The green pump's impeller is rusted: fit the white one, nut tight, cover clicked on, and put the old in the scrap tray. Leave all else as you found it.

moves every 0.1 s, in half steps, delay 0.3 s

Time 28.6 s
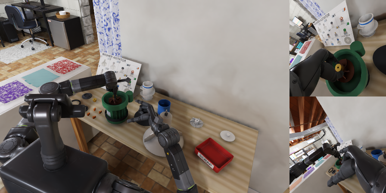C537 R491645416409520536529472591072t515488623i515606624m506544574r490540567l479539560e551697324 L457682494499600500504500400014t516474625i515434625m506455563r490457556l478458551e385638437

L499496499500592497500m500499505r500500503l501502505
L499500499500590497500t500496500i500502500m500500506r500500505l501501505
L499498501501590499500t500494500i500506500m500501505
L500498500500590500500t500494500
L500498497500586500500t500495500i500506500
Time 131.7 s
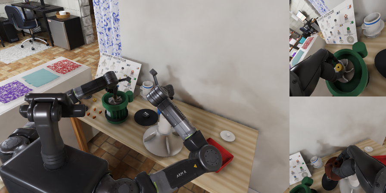C537 R525640450469562572592500540011t515528624i515564625m507545563r490543556l478542551e561649352 L456682494501600500534500406014t515473624i515432626m506457574r490460566l478461559e394653436

Rt502523492 L496498499500558500500t503472490i505527489r500500497
L497498497499594499500t503470488i505528487m500500497r500500497l501500497
L497498497499612499500t503470488i503528487m500500497r500500497l500500498e398514508
L499498499500616500500t505471488m500500497r500500497l500500498
L497498497500614500500m500500497r500500497l500500498
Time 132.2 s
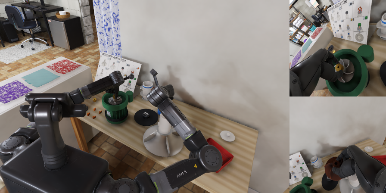C537 R525640450468562572592500540011t515528624i515564625m507545563r490543556l478542551e561649352 L456682493500600500543501409009t515471624i518437625m506456572r490460564l479460558e397653436

L497498497499612499500m500500497r500500497l500499498
L497498497500608497500e469500497
L499498499500604497500t501472489m500500497r500499498l500499498
L499496499500600497500
L499498499499598499500
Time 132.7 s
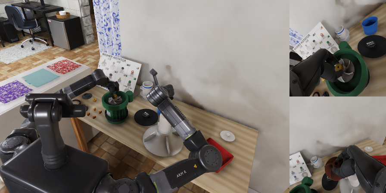C537 R525640450468562572592500540011t515528624i515564625m507545563r490543556l478542551e561649352 L456682493499600500446499416008t517470623i515436625m506456567r490460559l479460554e377656436

L499498499499594499500m500499498r499499499l500499498
L499496499500578500500
L499496499501556499500
L497496497501530499500r500499499
hold
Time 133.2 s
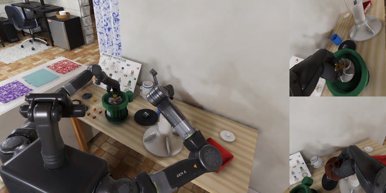C537 R525640450469562572592500540011t515528624i515564625m507545563r490543556l478542551e561649352 L456682493500600499400500490008t517470624i515436625m506456564r490459557l478459552e384654437

hold
hold
L499498499500484500500t499478492i504522491r500499500
L499498499500464500500t499492498i501508498r500499500
L499496499500438500500t501500500i500499500r500501500e432524500
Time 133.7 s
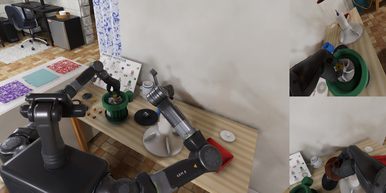C537 R525640450468562572592500540011t515528624i515564625m507545563r490543556l478542551e561649352 L456682494500600500401500516009t517470624i515436625m506455563r490458556l478458551e393650437

L499498499500418500500t501501500i500499500r500501500
L497498497500408500500t501501500i500498500
L499500496500406497500t500502500i500499500e465524496
L501498496500402497500t500503500i500497500e496534496
L501498496499396499500
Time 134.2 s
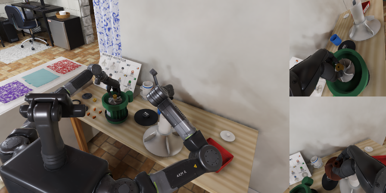C537 R525640450468562572592500540011t515528624i515564625m507545563r490543556l478542551e561649352 L456682494499600500403499475012t517472624i515434625m506455563r490458556l478458550e380654437

L501496499500390500500t500503500m500500502r500500501l500501501
L500496500501388501500t499502500m500501506r500502503l500501503
L500498497500386500500t498497500i500503500m500501511r500502510l501502509e578478505
L500498497499382501500i500504500l501502508
L499496499500390503500t499496500i500504500
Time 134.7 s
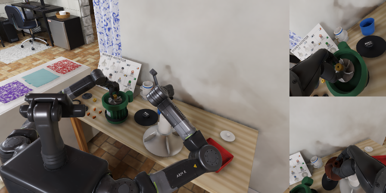C537 R525640450468562572592500540011t515528624i515564625m507545563r490543556l478542551e561649352 L456682493501600500459500409018t517475624i515430625m506455563r490458556l478459551e379659436

L500496497500414503500t500501500i500504500
L499496496500448503500t500499500i500501500
L496498496499488501500t501490498i501509498m500500499r500499498l500500499
L496498496499528501500t502483496i503516495m500500497r500500497l501500497
L496500499500570500500t502482495i503519494r500500497e429510511
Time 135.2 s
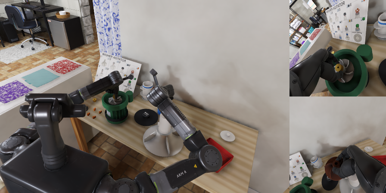C537 R525640450468562572592500540011t515528624i515564625m507545563r490543556l478542551e561649352 L456682494501600501551500414014t515474624i515434625m506456574r490460566l479461560e400654435

L496498499500600500500t501482494i503519493m500500497r500500497l501499497
L494498497500614500500t501479492i503521492m500500497r500500497
L494500497499616499500t500476491i503523491m500500497r500500497l500500498
L496498499499614499500t500474490i503526489m500500497r500500497l500500498
L496498499500612500500t501473489i504528488m500500497l500500498e453500498
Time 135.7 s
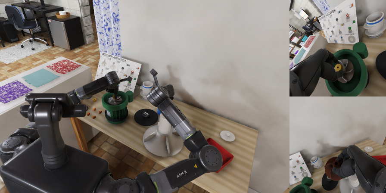C537 R525640450468562572592500540011t515528624i515564625m507545563r490543556l478542551e561649352 L457682493500600501508501400009t517470624i516436625m507456570r490460562l479460556e386656437

L497498500500606500500t502470488i501529487m500500497r500499497l500499498
L496496501500602497500t506471488m500500497l500499498
L493498504500600497500
L493498504500598497500t503471488i503526488m500499498r499499499l500499499
L496498504501590499500t501473489i503525489l500499499
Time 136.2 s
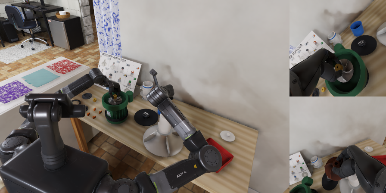C537 R525640450468562572592500540011t515528624i515564625m507545563r490543556l478542551e561649352 L457682493499600500427499432007t514469623i518438625m507456566r490460559l479460553e376657436

L497498503501572499500
L499498501500542500500t500484495i498516494
L500496500500504500500t502498500i495504499
L500498500500466500500t502501500i496499500l500501500e460514500
L496498501501432499500t500501500i499499500
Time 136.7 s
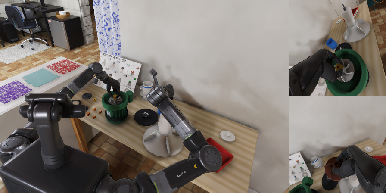C537 R525640450468562572592500540011t515528624i515564625m507545563r490543556l478542551e561649352 L456682493500600500400500506007t516469623i523438625m507455563r490458557l478458551e389653437

L496498501501412499500i500498500
L497498497500404497500t500501500i500499500
L499498496499402499500t499505500i499496500m500501504r500500502l501500501
L501498496499398499500i498494500m500502507r500501504l501501505
L503496497500392500500t498504500i497495499m500502507
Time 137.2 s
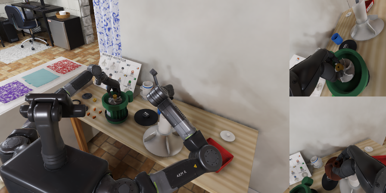C537 R525640450468562572592500540011t515528624i515564625m507545563r490543556l478542551e561649352 L456682494499600500404500471013t518472624i518434626m507455563r490458557l478459551e380656437

L501496499500390500500t498501500i498499499m500500506r500501506l500501503
L500498497500386500500i499501500m500499504l500500502
L500498497500384500500t499497500i500501500m500499503r500500504l501500504
L500496497501384501500t500487498i501511498m499500500r500500501l501500502
L500496497500400503500t500497500i500503500m500500501r500500501l501500502
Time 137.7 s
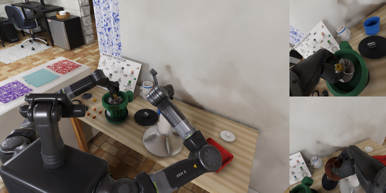C537 R525640450469562572592500540011t515528624i515564625m507545563r490543556l478542551e561649352 L456682493500600500467500406019t516477624i515428625m507457571r490460562l478460556e379656437

L500498497500426503500t501489497i501511497m500500499r500500499l500500499
L497498497499454501500t501505501i499495501m500500501r500500501l500500501
Lt501506501i499495501
Lt501507501i499494501
L497498497500500500500t500503500i500498500
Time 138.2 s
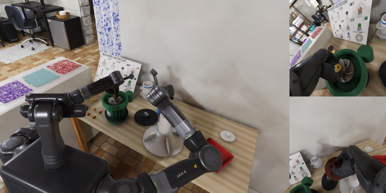C537 R525640450468562572592500540011t515528624i515564625m507545563r490543556l478542551e561649352 L457682494500600501554501416011t515472624i516434624m506457573r490460565l479461559e401653435

Lt499500500i500501500
Lt500499500i500501500
hold
hold
hold
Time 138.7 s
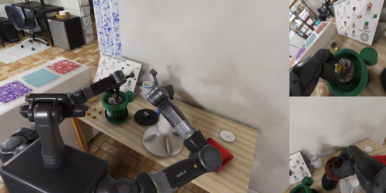C537 R525640450468562572592500540011t515528624i515564625m507545563r490543556l478542551e561649352 L456682493500600501561500421019t515478624i515429625m506457574r490460566l479461560e404652435

hold
Lt500495500i500505500
L499498499500502500500i500509500
L499498499500506500500t500495500i500505500
L497498497500508500500t500495500i500499500
L497500497500516500500t500499499i500503499
L496498499500526500500t501489497i502516496m500500499r500500498l500500499
L496498499500540500500t502478492i505527490m500500497r500500497l501500497
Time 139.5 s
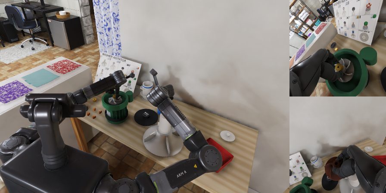C537 R525640450468562572592500540011t515528624i515564625m507545563r490543556l478542551e561649352 L456682493500600501560500420012t515472625i515434626m506457574r490460566l479461560e404652435

L499498499499556499500t503469488i506533486m500500497e445506507
L500498497499564499500i504531486m500500497r500500497l501499497
L500498497500562500500m500500497r500500497
L497498497500558500500t505470487m500500497r500500497l500500498
L497498497500556497500m500500497r500500497l500500498
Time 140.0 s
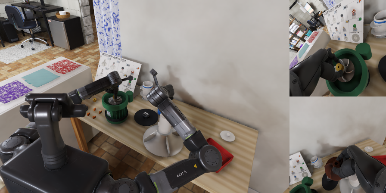C537 R525640450468562572592500540011t515528624i515564625m507545563r490543556l478542551e561649352 L456682493500600500534500406008t514470624i520437625m506457571r490460564l479461557e395654436

L499498499500556497500
L499498499500558500500t501471488m500500497r500499497l500499498e463502500
L500498497500558500500
L500498497500558500500
L500498497499556499500m500499498r500499499l500499498
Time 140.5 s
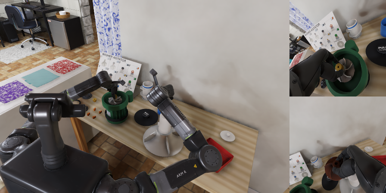C537 R525640450468562572592500540011t515528624i515564625m507545563r490543556l478542551e561649352 L456682493500600500480500402008t517470624i515437625m506457567r490460559l479460554e382656437

L499498499500556500500
L500498497500558500500
L500498497500558500500m500499499r500499499
L500498497501558499500
L499498496501558499500
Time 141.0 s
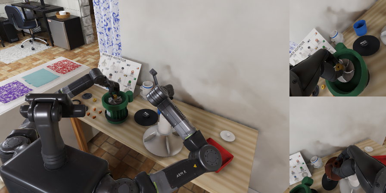C537 R525640450468562572592500540011t515528624i515564625m507545563r490543556l478542551e561649352 L456682493500600500434500425009t517470624i515437625m506456564r490459557l478458551e376657436

L499498496500558500500
L499496496499558501500t497471488r499499500
L500496494500552500500
L499496496500486500500
hold
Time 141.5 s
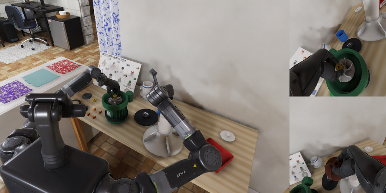C537 R525640450469562572592500540011t515528624i515564625m507545563r490543556l478542551e561649352 L456682494501600500405501467009t520469624i515436625m507455563r490458556l478458551e379657437

hold
L499498499
Lt497471488i506532485
Lt497481493i504522492
Lt499495499i501505499
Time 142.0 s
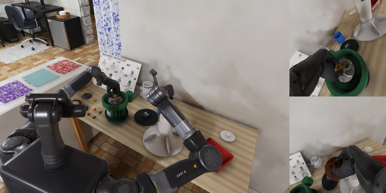C537 R525640450469562572592500540011t515528624i515564625m507545563r490543556l478542551e561649352 L456682493501600500404501471009t518469624i515436625m507455563r489457556l478458551e380657437

Lt500501500i500499500
Lt500501500i500499500
Lt500501500i500498500
Lt500502500i500498500
Lt499505500i500495500m500500502r500501502l500501501
Lt498505500i500496500m500501506r500500504l501503503
Rt504524492i504478492 Lt497503500r500502506l500501504
Lm500500506r500501503l501501503
Li500501500r500500502l500499504
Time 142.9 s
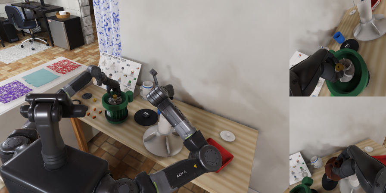C537 R525640450468562572592500540011t515528624i515564625m507545563r490543556l478542551e561649352 L456682494500600500404500471017t518475624i515430626m507455564r490458557l478459551e380657437

Lr500500502l501501504
Lm500500502l501501504
Lr500500502
Lm500500502r500500502
Lt500496500i500506499m500501502r500501502
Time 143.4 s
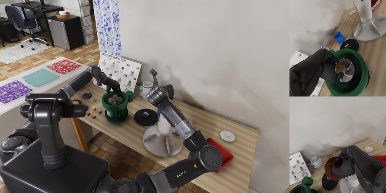C537 R525640450468562572592500540011t515528624i516564625m507545563r490543556l478542551e561649352 L456682494500600500404500471020t515477624i515430626m507455571r490459563l478461558e380657437

L499496499t499491500i500507500
L499496499501502499500t499496500i500506500
L500496497501504499500t500496500i500501500
L499498499500506500500t501492498i502509497
L499498499500508500500t502480494i503521493m500500497r500500497l500500498
L500496497500510500500t503470488i505531487l501500497
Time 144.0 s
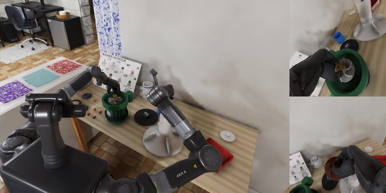C537 R525640450468562572592500540011t515528624i516564625m507545563r490543556l478542551e561649352 L456682494501600500404501472012t515473625i515434626m507457574r490460566l479461560e380657437

L500496497500512500500t503469487i506531486m500500497r500500497
L500496497500514500500t502469487i506531486m500500497r500500497l501499497
L499496496500516500500m500500497
L499496496500514500500m500500497r500500497l500500498
L501496496500510500500t500470487m500500497r500499497l500500498
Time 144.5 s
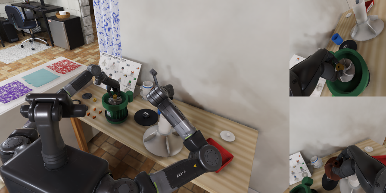C537 R525640450468562572592500540011t515528624i516564625m507545563r490543556l478542551e561649352 L456682494501600500402501482009t517470624i515436625m507456570r490460562l479461556e383656437

L500496494500508500500
L499496496500498500500m500500497r500499497l500499498
hold
hold
Lt498470487i506532485m500499498r500499499l500499499
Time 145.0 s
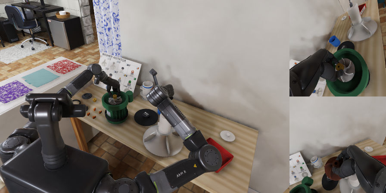C537 R525640450468562572592500540011t515528624i516564625m507545563r490543556l478542551e561649352 L456682494501600500401501489009t519470624i515436625m507456566r490459558l479460553e384656437

hold
Lt498481494i503520493
Lt500497499i501504499m500501501r500501500l500501501
Lt500501500i500499500
Lt500501500i500499500
Lt500501500i500499500
L499498499t500502500i500498500
Lt499506500i500494500m500500503r500501502l501500502
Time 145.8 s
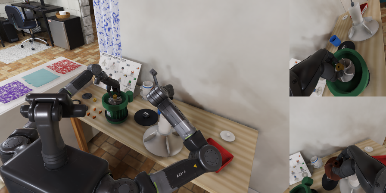C537 R525640450469562572592500540011t515528624i516564625m507545563r490543556l478542551e561649352 L456682494501600500401501487012t518472624i515434626m507456564r490459557l478460552e384656437

Lt498506500m500500506r500501506l501500503
Lt497503500i500497500m499500506
Lt498501500m499500506r500500503
R504498493 L497488497t499503500i500497500m500500502r500500502l500500502
R518498482 L497468497t499509500i500492500m500500502r500500502
R537500466 L499450499m500500502r500500502
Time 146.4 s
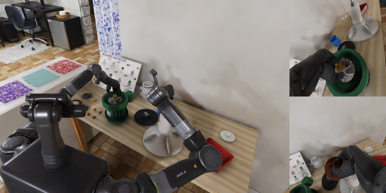C537 R525640450468562572592500540011t515528624i516564625m507545563r490543556l478542551e561649352 L456682494501600500401501487021t516478624i515428626m506457570r490460562l478460555e384656437

R554502452 L500446497t500505500r500500502l500500502
R565506444 L500458497500494500500r500500502
R568506444 L500478497500480500500
R564504448 L499492499500460500500m500500501
R558504451 L496498499500432500500l501501501
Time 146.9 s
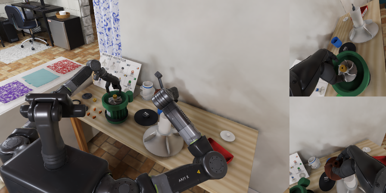C537 R532640444469562572592500540011t515528624i516564625m507545563r490543556l478542551e565650344 L456674494501600500401501487033t515486624i515420626m506457573r490460565l478460557e385651437

R553504454 L497498497500412500500
R551502455 L497498497501406499500e476498498
R550502456 L500498497501412499500
R540502466 L500496500501436499500
R526502478 L503498500500458497500t500504500i500496500
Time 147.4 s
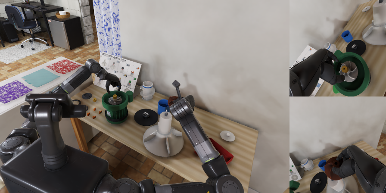C537 R549643431468562572592500540011t515528624i516564625m507545563r490543556l478542551e570651323 L456672494500600500417500445033t515487624i515420626m506457574r490460566l479461559e379653437

R510498490 L510498499499474493500t500510500i500490500
L520496497499482487500t500509500
L531494497502480482500
L541492496502476479500
L545492495502474476500
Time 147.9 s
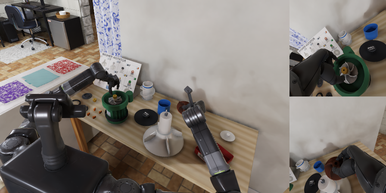C537 R558644424468562572592500540011t515528624i516564625m507545563r490543556l478542551e570650311 L457671494503600501456502410040t515491625i515415626m506457574r490460566l479461559e379652437

L547492496502474473500
L544494496502472473500e524510499
L544494496502472473500
L547492496502472473500
L547494496502472473500
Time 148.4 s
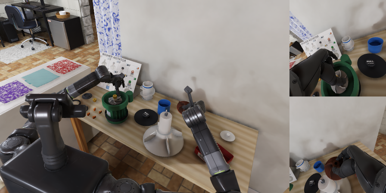C537 R558644424468562572592500540011t515528624i516564625m507545563r490543556l478542551e570650311 L469670493522597504477509403048t515496624i515410626m506457574r490460566l479461559e385655437

L547494496503472475500
L545494495503472475500
L545494495502472473500
L545492495502472473500
L548494495500474475500
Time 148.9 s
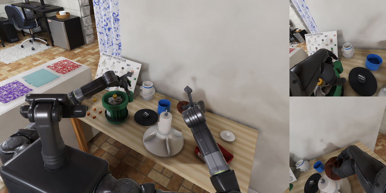C537 R558644424468562572592500540011t515528624i516564625m507545563r490543556l478542551e570650311 L483669493542590514505513401048t515496624i515410626m506457574r490460566l479461559e393658436

L548496495502472473500e550504488
L545498495503472475500
L540498495503472475500
L535506493502472473500
L531522495502476476500
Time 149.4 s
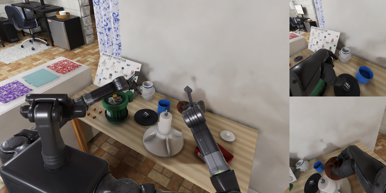C537 R558644424468562572592500540011t515528624i516564625m507545563r490543556l478542551e570650311 L496667493557578527533509406048t515496624i515410626m506457574r490460566l479461559e406661433

L533550496502484484500
L527576496499492493500
L516594496500496497500e513540482
L503600497e500544486
L494598500e496544484
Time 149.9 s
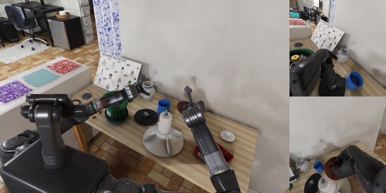C537 R558644424468562572592500540011t515528624i516564625m507545563r490543556l478542551e570650311 L507672492564565541553501415048t515496624i515410626m506457574r490460566l479461559e417665428

L494590500e499540484
L494586500e500534483
L496578499
L496556499
L496536499
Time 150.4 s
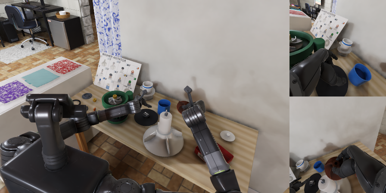C537 R558644424468562572592500540011t515528624i516564625m507545563r490543556l478542551e570650312 L509698492564564543555501416048t515496624i515410626m506457574r490460566l479461559e418676424

L497516500
L497502500
hold
hold
hold
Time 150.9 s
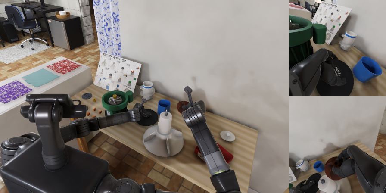C537 R558644424468562572592500540011t515528624i516564625m507545563r490543556l478542551e570650311 L508712492564564542555501416048t515496624i515410626m506457574r490460566l479461559e418682421

hold
R496496499
R494496500 L497494500
hold
R496496499
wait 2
L499510499e501496501
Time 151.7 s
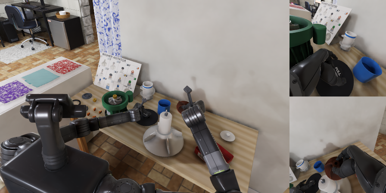C537 R557644424468562572592500540011t515528624i516564625m507545563r490543556l478542551e570650312 L508712492564564542555501416048t515496624i515410626m506457574r490460566l479461559e418682421

L499526499e503494503
L497538500e506494500
L497542500e509494497
L499538499e510496496
L496530499e509498494
L497516500
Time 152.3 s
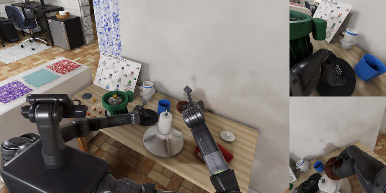C537 R558644424468562572592500540011t515528624i516564625m507545563r490543556l478542551e570651312 L509718493564564543555501416048t515496624i515410626m506457574r490460566l479461559e419681422

hold
hold
hold
Lt500496500i500503500
Lt500491500i500508500
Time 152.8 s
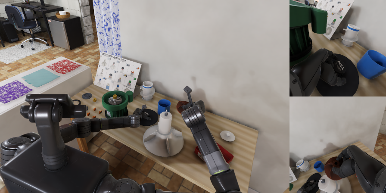C537 R557644424468562572592500540011t515528624i516564625m507545563r490543556l478542551e570650312 L509724493564564542555501416048t515496624i515410626m506457574r490460566l479461559e420681421

Lt500489500i500510500
Lt500489500i500510500
Lt500490500i500511500
Lt500496500i500499500
Lt501491498i502513498m500500499r500499499l500500499
Lt502475494i504529493m500500497r500500497l500500498
Lt504461487i506542485l500500497
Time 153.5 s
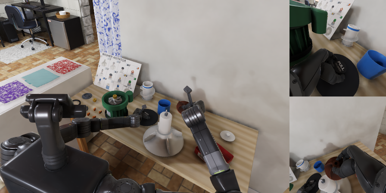C537 R557644424468562572592500540011t515528624i516564625m507545563r490543556l478542551e570650312 L509724493564564543555501416030t515484625i514421626m506457574r490460566l479461559e420681421

Lt504460487m500500497r500500497
L497488497t505457485i507542484m500500497r500500497l501499498
Rt505524492 L496470499t505457485m500500497r500500497l501499498e493484513
L497446500t504458485m500500497r500500497l501499498e490472518
L497424500e489466520
L499412499m500500497r500499497l500500498e490464518
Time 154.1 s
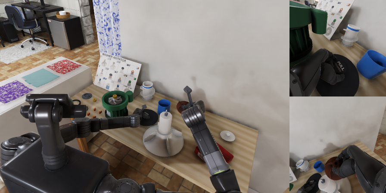C537 R558644424468562572592500540011t516528624i516564625m507545563r490543556l478542551e570650312 L509723492564564542555501416028t515483624i513423625m506457570r490460561l479460556e420681421

L497406500e491462520
Rt501524492 L499404499m500500497l500500498e494460517
L499406499e497458514
L499402499m500499498r499499499l500499499e500456511
L497404497e501456510
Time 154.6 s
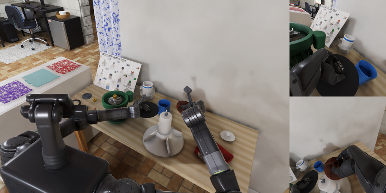C537 R557644424468562572592500540011t518528625i516564625m507545563r490543556l478542551e570650312 L508702493564564543555501416028t515483624i513423625m506457565r491459558l479460553e417672427

L493404499e499456510
L483408500t503458485m500499499r500499499l500499499e491458511
L463420500500502500500e469468517
L432442500500508500500e429484525
L407466502500512500500e398502528
